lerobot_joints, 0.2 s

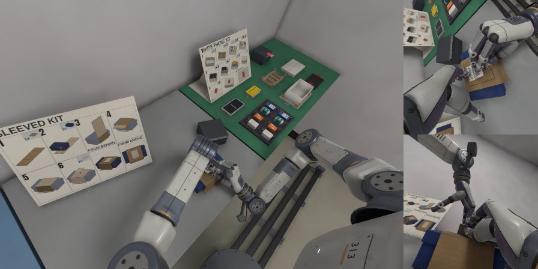R joints 37 47 -106 104 -84 -97 139, 462 -184 94, 96 17 -22, 25 -18 95, 0, tips 15 36 124, 21 48 125, 4 50 125, -13 47 122, -27 49 109. L joints 73 0 -88 78 66 -67 -9, 510 -138 98, 15 32 -94, -12 95 30, 96, tips 15 12 123, 21 -104 125, 4 -107 125, -12 -107 122, -28 -103 103. Torso joints 783. Base. Camera 358 177 789, 28 -53 -80, -77 -62 15
{"right_j1.pos": 36.7, "right_j2.pos": 47.2, "right_j3.pos": -106.1, "right_j4.pos": 104.1, "right_j5.pos": -83.7, "right_j6.pos": -96.9, "right_j7.pos": 138.9, "right_grip.pos": 0, "right_thumb_x.pos": 15.1, "right_thumb_y.pos": 35.9, "right_thumb_z.pos": 123.7, "right_index_x.pos": 20.6, "right_index_y.pos": 48.0, "right_index_z.pos": 124.8, "right_middle_x.pos": 3.5, "right_middle_y.pos": 50.3, "right_middle_z.pos": 125.1, "right_ring_x.pos": -12.7, "right_ring_y.pos": 47.1, "right_ring_z.pos": 121.7, "right_little_x.pos": -27.4, "right_little_y.pos": 49.2, "right_little_z.pos": 109.4, "left_j1.pos": 72.8, "left_j2.pos": 0.4, "left_j3.pos": -88.4, "left_j4.pos": 77.7, "left_j5.pos": 65.6, "left_j6.pos": -67.4, "left_j7.pos": -8.6, "left_grip.pos": 100, "left_thumb_x.pos": 14.8, "left_thumb_y.pos": 12.0, "left_thumb_z.pos": 123.0, "left_index_x.pos": 20.8, "left_index_y.pos": -104.5, "left_index_z.pos": 124.6, "left_middle_x.pos": 3.9, "left_middle_y.pos": -107.1, "left_middle_z.pos": 124.7, "left_ring_x.pos": -12.5, "left_ring_y.pos": -107.0, "left_ring_z.pos": 121.7, "left_little_x.pos": -27.8, "left_little_y.pos": -103.3, "left_little_z.pos": 102.8, "t1.pos": 783.3, "forward.pos": 0.0, "left.pos": 0.0, "turn_left.pos": 0.0}

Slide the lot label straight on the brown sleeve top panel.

{"right_j1.pos": 36.7, "right_j2.pos": 47.3, "right_j3.pos": -106.1, "right_j4.pos": 104.1, "right_j5.pos": -83.6, "right_j6.pos": -96.8, "right_j7.pos": 138.9, "right_grip.pos": 0, "right_thumb_x.pos": 15.1, "right_thumb_y.pos": 39.9, "right_thumb_z.pos": 122.7, "right_index_x.pos": 21.0, "right_index_y.pos": 45.9, "right_index_z.pos": 123.8, "right_middle_x.pos": 3.8, "right_middle_y.pos": 49.7, "right_middle_z.pos": 124.0, "right_ring_x.pos": -12.6, "right_ring_y.pos": 47.0, "right_ring_z.pos": 121.7, "right_little_x.pos": -27.4, "right_little_y.pos": 49.7, "right_little_z.pos": 109.5, "left_j1.pos": 72.4, "left_j2.pos": 0.2, "left_j3.pos": -88.7, "left_j4.pos": 77.1, "left_j5.pos": 65.2, "left_j6.pos": -66.9, "left_j7.pos": -8.9, "left_grip.pos": 100, "left_thumb_x.pos": 14.7, "left_thumb_y.pos": 11.5, "left_thumb_z.pos": 123.0, "left_index_x.pos": 20.9, "left_index_y.pos": -105.7, "left_index_z.pos": 124.3, "left_middle_x.pos": 3.9, "left_middle_y.pos": -106.9, "left_middle_z.pos": 124.8, "left_ring_x.pos": -12.5, "left_ring_y.pos": -106.9, "left_ring_z.pos": 121.9, "left_little_x.pos": -28.2, "left_little_y.pos": -104.9, "left_little_z.pos": 102.6, "t1.pos": 783.3, "forward.pos": 0.0, "left.pos": 0.1, "turn_left.pos": 0.0}
